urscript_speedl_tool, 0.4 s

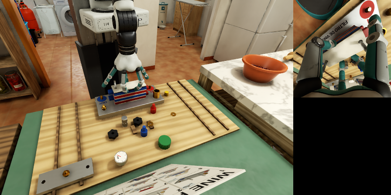R -65 368 535, 0 100 0, 39 0 -92, 56, tips 0 -37 146, 96 -31 142, 21 29 146, -21 29 146, -100 -33 140. Base. Camera 481, 2 63 78, 100 -3 0

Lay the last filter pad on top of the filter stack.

speedl(in_tool([0.000, -0.002, 0.008, 0.00, 0.00, 0.00]), a=5)
rq_move(188)
set_thumb([0.000, -0.010, 0.002])
set_index([0.000, 0.000, 0.000])
set_middle([0.003, 0.009, 0.002])
set_ring([-0.001, 0.006, 0.002])
set_little([0.000, 0.000, 0.000])
set_base([0.000, 0.000, 0.000])
